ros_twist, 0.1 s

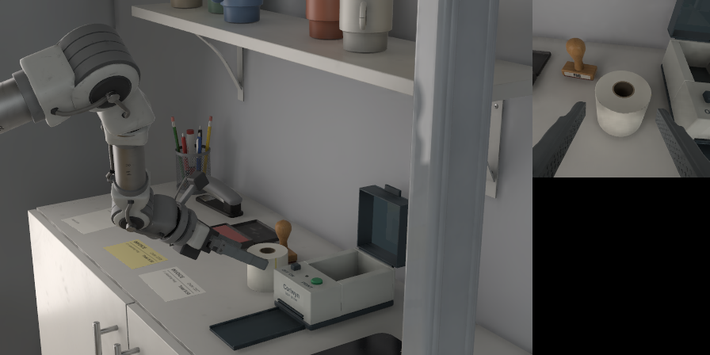R 138 -651 926, 0 -85 -53, -100 0 0, 80. Camera -1090 57 1532, 81 -49 -31, -52 -85 -1

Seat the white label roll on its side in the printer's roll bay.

twist: {linear: {x: -0.001, y: -0.093, z: -0.073}, angular: {x: 0.00, y: 0.00, z: 0.00}}
gripper: {position: 0.080}
